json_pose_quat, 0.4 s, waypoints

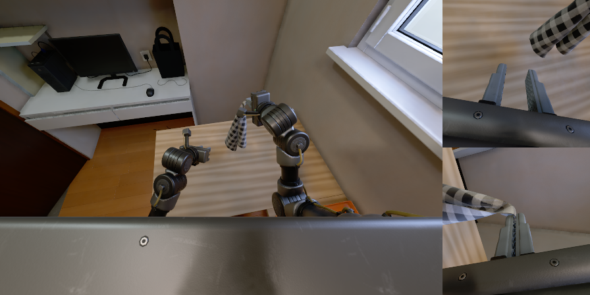R 587 -112 440, 87 24 -43, 40 17 90, 2. L 464 74 279, 64 -30 -71, -29 -95 14, 28. Base. Head 0 58. Camera 119 0 844, 53 0 -85, 0 -100 0
{"right": {"position": [0.587, -0.112, 0.440], "rotation": [0.335, 0.493, 0.686, 0.417], "gripper": 0.002}, "left": {"position": [0.464, 0.074, 0.279], "rotation": [0.121, 0.917, -0.111, 0.364], "gripper": 0.028}, "base": [0.000, 0.000, 0.000], "head": [0.000, 1.014]}

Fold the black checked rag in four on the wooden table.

{"right": {"position": [0.587, -0.112, 0.441], "gripper": 0.004}}
